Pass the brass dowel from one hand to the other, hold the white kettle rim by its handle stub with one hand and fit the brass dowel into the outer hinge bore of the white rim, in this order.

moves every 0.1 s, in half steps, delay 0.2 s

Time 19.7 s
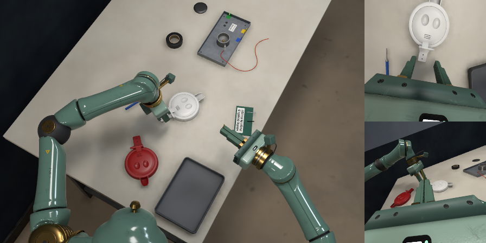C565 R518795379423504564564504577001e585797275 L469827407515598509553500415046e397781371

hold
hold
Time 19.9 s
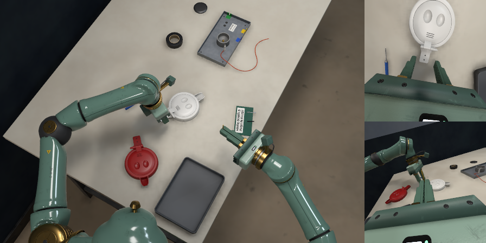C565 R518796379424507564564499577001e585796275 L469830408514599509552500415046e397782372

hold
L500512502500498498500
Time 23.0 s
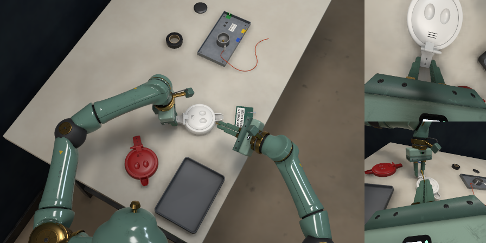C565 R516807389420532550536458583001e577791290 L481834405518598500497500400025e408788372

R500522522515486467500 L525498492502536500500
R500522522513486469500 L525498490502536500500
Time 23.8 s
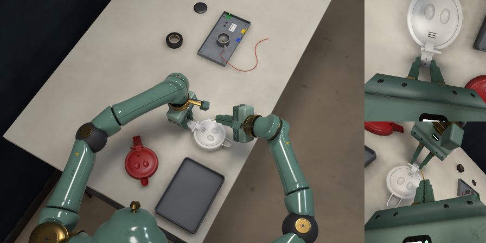C565 R516817399431558543491434575001e565786303 L493834402515598490443500418025e424790369

R500522524515486467500 L510510496502516500500
R500522524513486467500 L506506497500508500500
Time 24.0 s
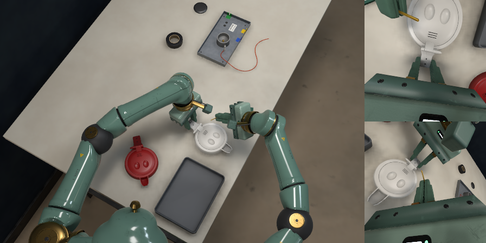C565 R516820402435563543480432570001e562785306 L495835401514599489435501424025e427791368

R500520524513484469500 L502502498
R500518524515484469500
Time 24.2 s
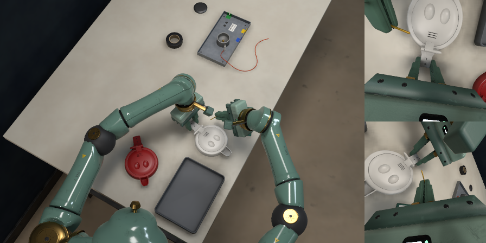C565 R516822404441568542468432565001e558784309 L495836401513598488432501426025e428791368

R500520522515486469500
R494520511512490476500 L498500500502500500500
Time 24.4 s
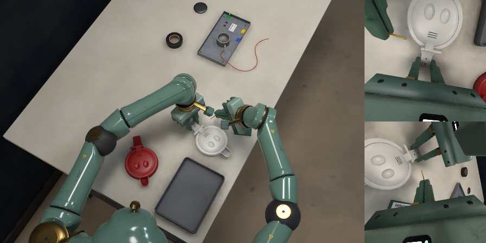C565 R516825407446572543456432559001e554784311 L495836401513598488432500427025e428791368

R488520498507492483500
R482516487505496491500
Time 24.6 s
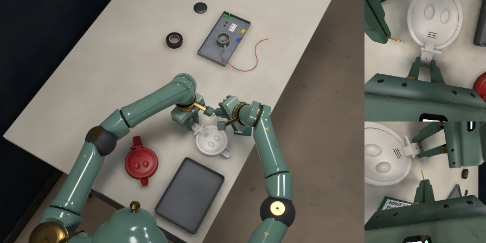C565 R515827409451575544448434554001e552784312 L495836401513598488432500426025e428791368

R481514481 L500500500
R487508486
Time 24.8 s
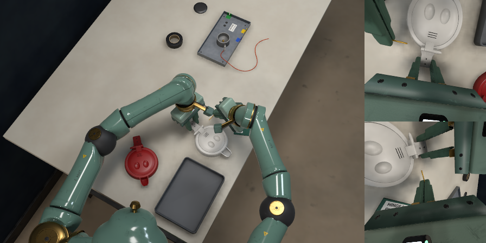C565 R513829408453576544444436552001e553783312 L495836401514598488432501427025e428791368

hold
hold
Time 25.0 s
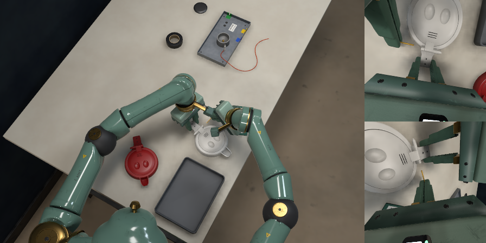C565 R512830406453576545444435552001e554783311 L495836401513598488432500427025e428791368

hold
R500498498
hold
R493500497
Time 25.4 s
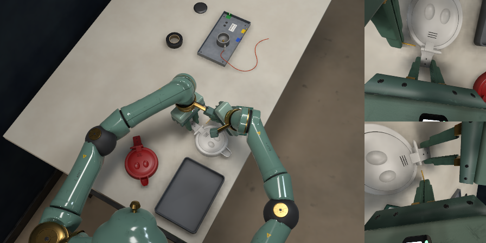C565 R512830406453576545444435552001e555783311 L495836401513598488432500427025e428791368

R489502494500498498500
R489502494
R491500493
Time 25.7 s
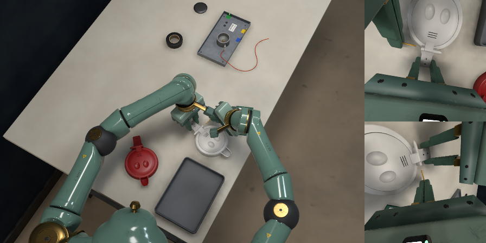C565 R511831406453576545444436552001e555783311 L495836401513598488432500427025e428791368

hold
hold
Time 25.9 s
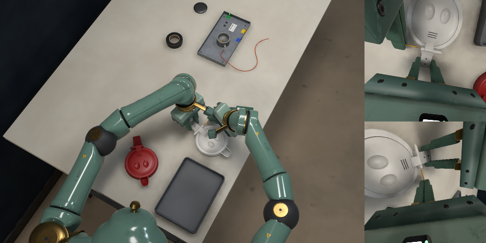C565 R510831405454577544443436552001e555783311 L495836401513598488432501427025e428791368

hold
R500498498502500500500
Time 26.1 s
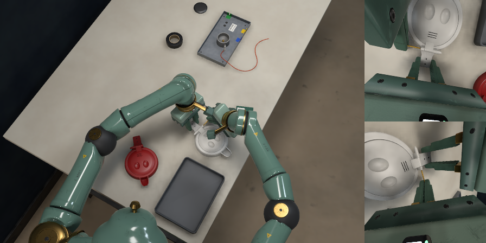C565 R510831405454577544443436552001e555783311 L495836401513598488432500427025e428791368

hold
R497500496
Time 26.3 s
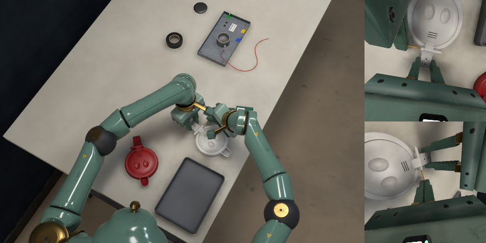C565 R509831405454577545443436551001e555783310 L495836401513598488432500427025e428791368

R495500497
R495498495
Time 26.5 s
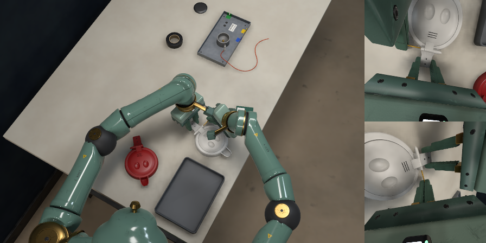C565 R509831405454577545443436551001e555783310 L495836401513598488432500427025e428791368

R495498495e502488498
Re500488498
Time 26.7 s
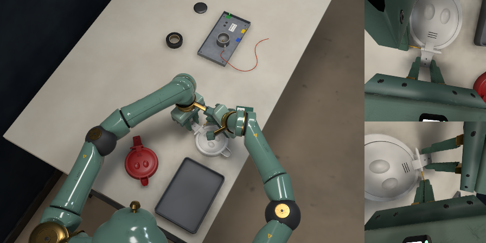C565 R509831404454577545443436551001e556783310 L495836401513598488432501427025e428791368

hold
hold
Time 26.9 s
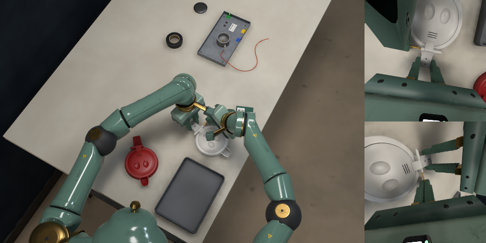C565 R509831404454577545443436551001e556781310 L495836401513598488432500427025e428791368

hold
R497498496
R495498493
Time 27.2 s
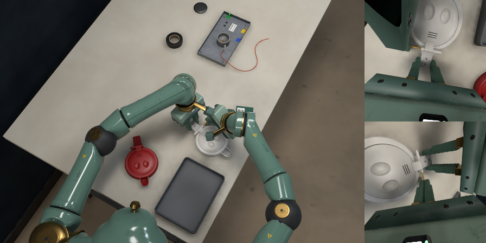C565 R509831404454577545443436551001e556781310 L495836401514598488432501427025e428791368

R492498491
R492498491
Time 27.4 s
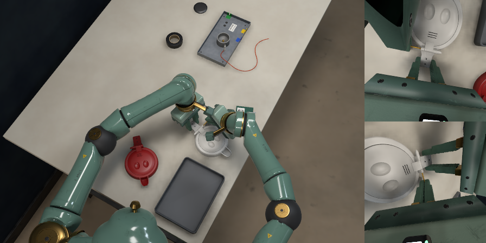C565 R508831404454577545443436551001e556781310 L495836401513598488432501427025e428791368

hold
R497498496500500500510
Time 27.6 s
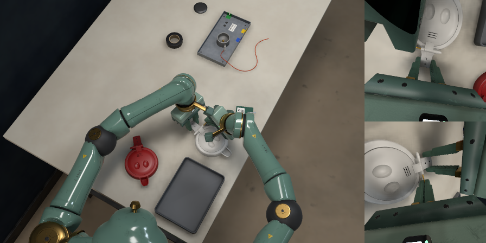C565 R507831403454577545443436551001e556781309 L495836401513598488432501427025e428791368

R500498498500500500507
hold
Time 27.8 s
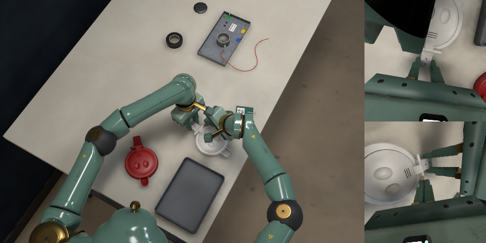C565 R507831402454577545443436551006e556780309 L495836401514598488432501427025e428791368

R505500503
R510498509
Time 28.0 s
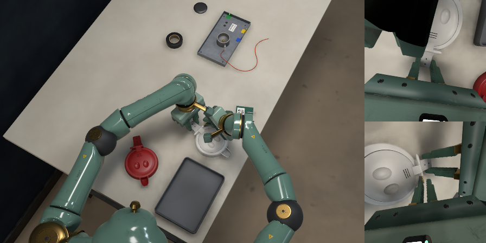C565 R507831402454577545443436551006e556780309 L495836401513598488432500427025e428791368

R510498510
R508498509
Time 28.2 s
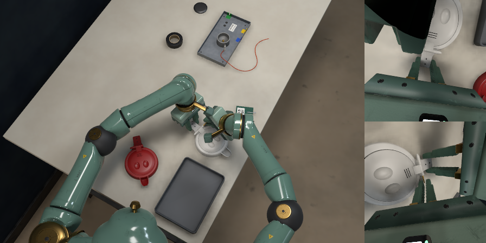C565 R508831403454577545443436551006e556781310 L495836401513598488432500427025e428791368

R503496508503500504500
R499494504506500509494
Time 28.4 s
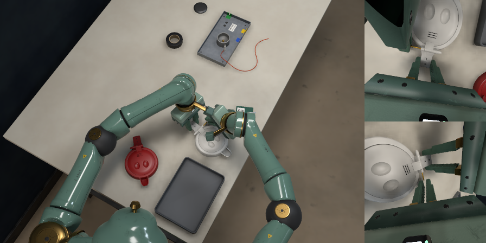C565 R509831404454577545443436551006e555782310 L495836401513598488432500427025e428791368

R496494503508500511500
R492494503508498511500
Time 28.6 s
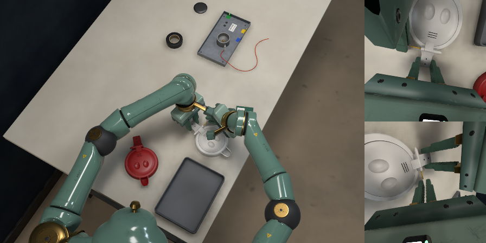C565 R509831405452575546444434550006e556783310 L495836401513598488432501426025e428791368

hold
hold
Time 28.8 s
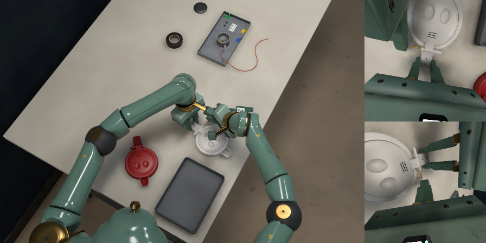C565 R509830405449572548447430548000e557784309 L495836401513598488432500427025e428791368

hold
hold
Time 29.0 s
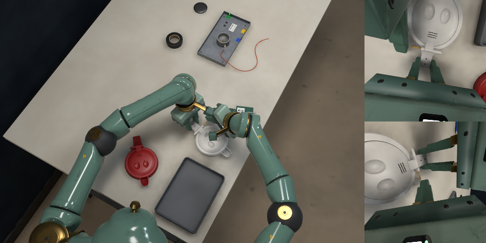C565 R508830406448570548448429547000e557785309 L495836401513598488432501427025e428791368

hold
R499496496
R497494492
R492496489500502498500
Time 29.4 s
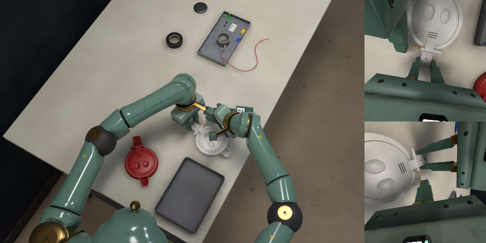C565 R508830405448570548448429547000e557785309 L495836401513598488432500427025e428791368

R490498488
R487498486500500500500
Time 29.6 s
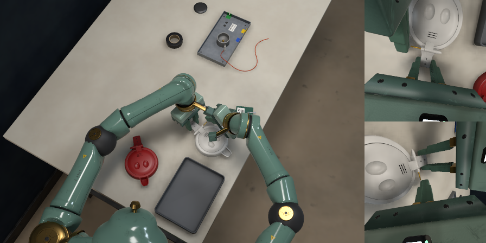C565 R508829404448571548448429548000e558784309 L495836401513598488432501427025e428791368

R483498483
R483498485
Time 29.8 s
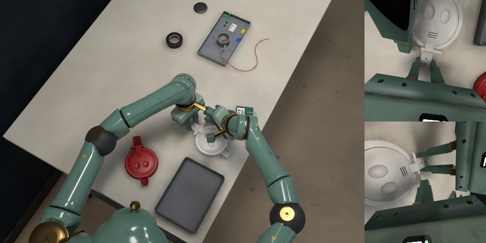C565 R507829403449571549448429548000e559783308 L495836401513598488432500427025e428791368

R483498485
R483498483
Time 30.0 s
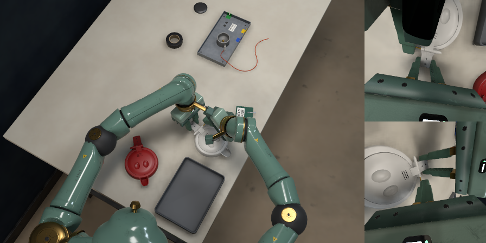C565 R506829402449571549448429547000e560782307 L495836401513598488432500427025e428791368

R485498486
R490498491
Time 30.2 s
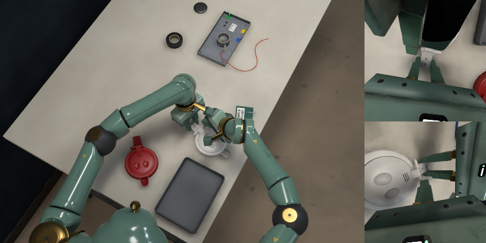C565 R504829401449571549447429547000e560782307 L495836401513598488432500427025e428791368

R495498497
R503498506
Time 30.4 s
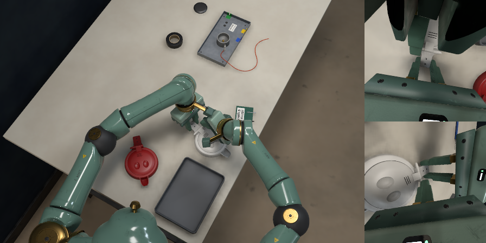C565 R504829400449571549448429548000e560782307 L495836401513598488432500427025e428791368

R517496519
R535492539
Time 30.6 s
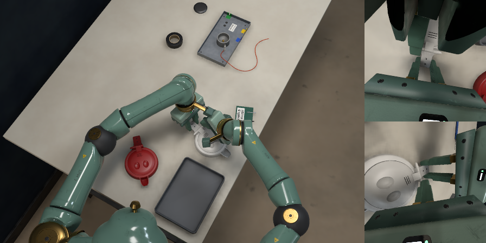C565 R504829401449571549447429548000e560782307 L495836401513598488432501427025e428791368

R543490548
R530490531
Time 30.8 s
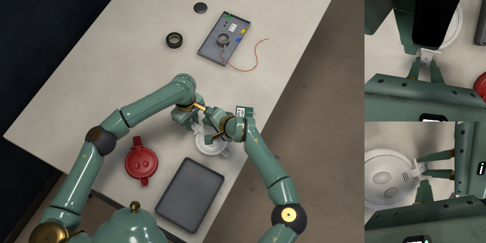C565 R507829405448571548448429548000e558784309 L495836401513598488432500427025e428791368

R512496510
hold
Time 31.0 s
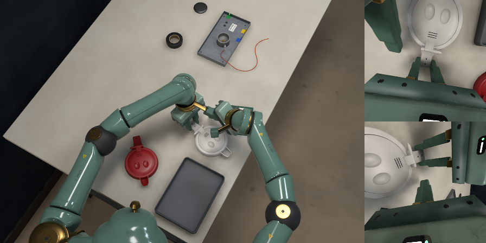C565 R511828409448571548448429548000e555785311 L495836401513598488432500427025e428791368

hold
R519492493500500500510 L500500500500500500521
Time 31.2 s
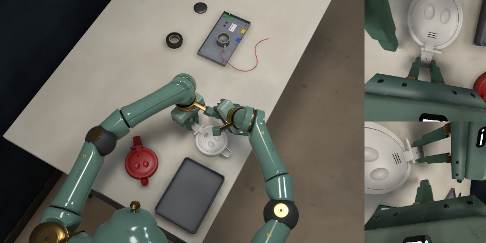C565 R511828409448571548448429548000e555785311 L495836401513598489432501427025e428791368

R538484485500500500524 L500496500
R555476478 L500480498
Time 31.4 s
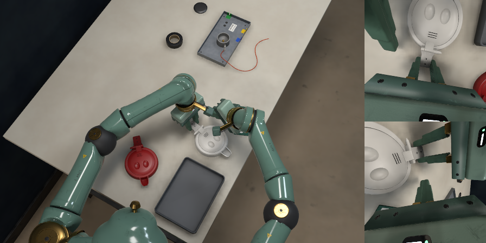C565 R513827408448571548448429548000e556785310 L495836401513598488432500427034e429791368

R564474473500500500514 L495460497
R570472472 L483436497
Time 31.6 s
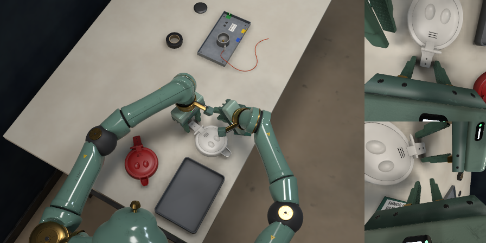C565 R519825406448571548448429548024e559784308 L495835401513598488432500427046e429791368

R569472474500500500508 L473422494
R557476478 L470430493
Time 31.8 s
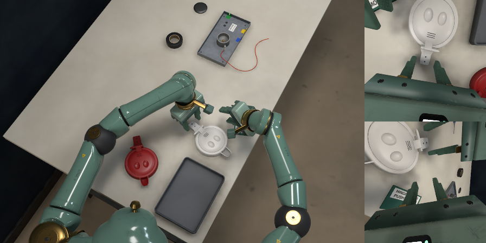C565 R526822403448571548448429548038e563783304 L494828401513598489432501427046e427787368

R542482483 L477450494
R523492490 L488474498
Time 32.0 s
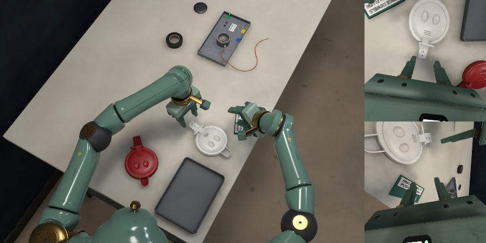C565 R533819401448570549448429547046e566782302 L491821400514598489432501426046e424783369

L496490499
hold
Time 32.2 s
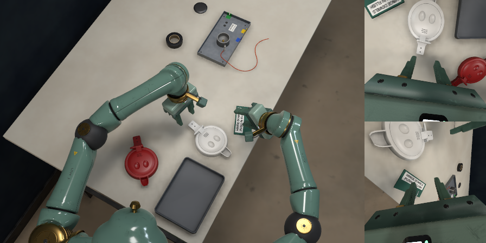C565 R536818400448570549448429547046e567781301 L489818400514598489432501427046e423782369

hold
hold
